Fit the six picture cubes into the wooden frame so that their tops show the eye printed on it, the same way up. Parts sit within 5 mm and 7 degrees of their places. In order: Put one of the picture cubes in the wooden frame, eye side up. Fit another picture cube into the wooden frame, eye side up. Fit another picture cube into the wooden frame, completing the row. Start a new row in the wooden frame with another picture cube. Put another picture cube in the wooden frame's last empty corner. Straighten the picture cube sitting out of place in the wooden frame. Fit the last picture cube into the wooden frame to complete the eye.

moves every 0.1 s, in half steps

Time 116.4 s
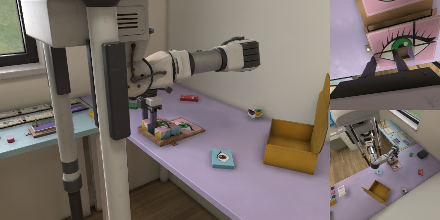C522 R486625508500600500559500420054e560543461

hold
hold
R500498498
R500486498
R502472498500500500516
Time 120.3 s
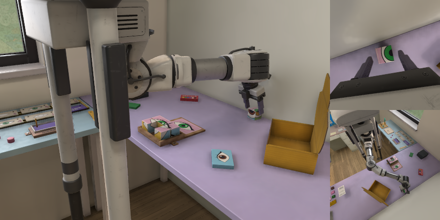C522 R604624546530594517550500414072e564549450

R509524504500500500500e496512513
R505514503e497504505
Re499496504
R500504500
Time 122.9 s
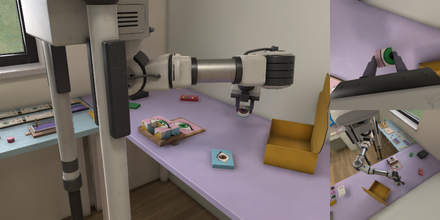C522 R584616527510594533596500472043e568544421

R433502435500416500500
R433506435500416502500e493520432
R437506439500418502500e493516442
R439508438500424500500e493516451
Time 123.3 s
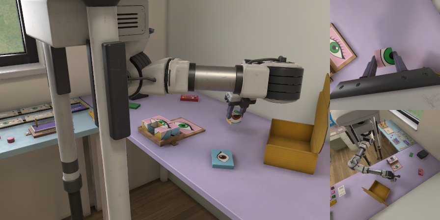C522 R571617513490594533595500530043e567547406

R442514442500436500500e490518459
R447520447500450500500e491516463
R460530463500470502500
R475540476498486502500
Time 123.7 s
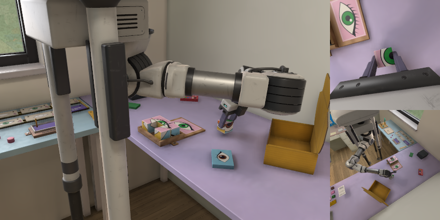C522 R561622504479593529582500558043e565551399

R490532490
R497524496
R502512500500500500500
hold
hold
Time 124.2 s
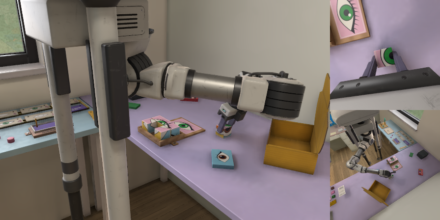C522 R560626503479594528581501559043e565554398

R500502500500500498519
hold
R502500500500500500500
R502500500500500500500
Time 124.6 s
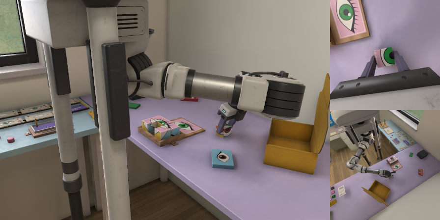C522 R560626503479594528581500559056e565554398

R500496500497500496500
R500492502490500492500
R500490502481500485500
R498490500474500481500e513442557
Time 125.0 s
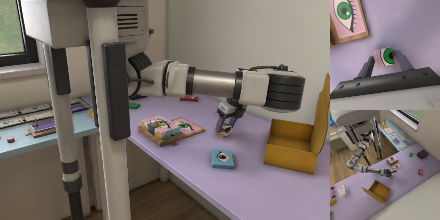C522 R560625503484596521581500559062e566549402

R498490500472500479500e511440567
R498490500472500481500
R500490500479500484500
R500492500486500490500
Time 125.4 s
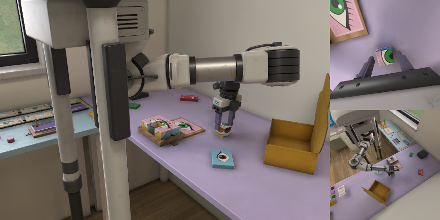C522 R560623503498600503581500559062e568539415

R500496500493500495500
hold
hold
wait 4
R500500500500500500477
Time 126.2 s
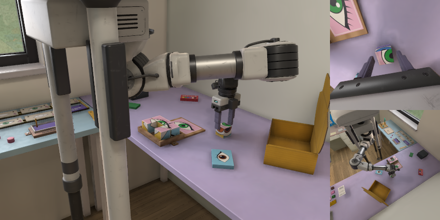C522 R560622503500600500581500559062e568538417

hold
hold
hold
hold
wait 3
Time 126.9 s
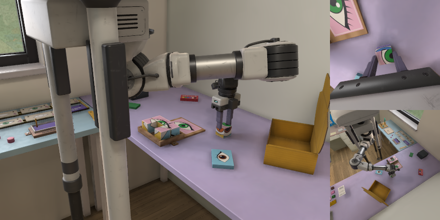C522 R560622503500600500581500559043e568538417

R500488500
R496472499
R475452499
R451438497e495460493
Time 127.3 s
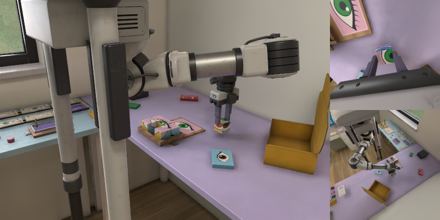C522 R557615503501600500581499559043e567535416

R422436495e493454503
R397442495500500502500e492458512
R379456495e494468522
R375468493e496474531
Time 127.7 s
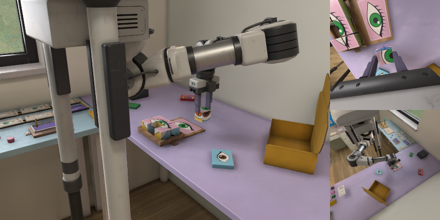C522 R535604501500600500581499559043e566526418

R370480492e496480545
R371492494e496486562
R373498494500498502500e493488571
R379502495e491492579
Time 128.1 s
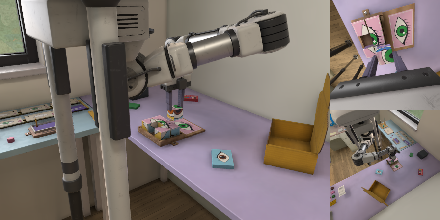C522 R508602500500600501580499559043e565523430

R397508493e486496578
R420514495
R451518497
R473518499
